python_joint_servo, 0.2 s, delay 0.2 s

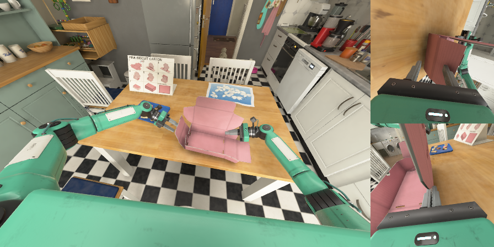R joints 29 36 -34 72 118 -67 91, 633 -204 58, 13 95 -30, 99 -14 -1, 3. L joints 61 43 -82 81 130 -56 5, 605 123 93, -12 -83 -55, -8 -54 84, 57. Torso joints 656. Base. Head 6 49. Camera 133 8 684, 65 7 -75, 11 -99 0
right.servo_j([0.508, 0.631, -0.589, 1.259, 2.063, -1.173, 1.590])
right.gripper.move(0.003)
left.servo_j([1.063, 0.747, -1.423, 1.419, 2.267, -0.982, 0.080])
left.gripper.move(0.057)
torso.move(0.656)
base.move(0.000, 0.000, 0.000)
head.move(0.108, 0.848)

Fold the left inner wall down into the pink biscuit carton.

right.servo_j([0.511, 0.633, -0.595, 1.261, 2.051, -1.167, 1.598])
right.gripper.move(0.000)
left.servo_j([1.053, 0.700, -1.422, 1.440, 2.241, -0.931, 0.123])
left.gripper.move(0.058)
head.move(0.106, 0.847)
